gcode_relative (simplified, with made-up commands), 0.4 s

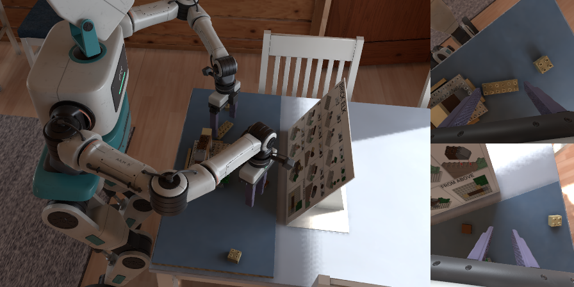R 539 -184 97, 0 0 -100, -55 -84 0, 45. L 442 175 44, 0 0 -100, 54 84 0, 108. Base. Camera 438 -1028 1224, -1 68 -73, 100 3 1

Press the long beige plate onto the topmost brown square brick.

T1 G91 G1 X2.0 Y-1.5 Z-10.1 A0.1 B0.0 C0.8 S45.5
T2 G91 G1 X0.0 Y-0.1 Z-1.6
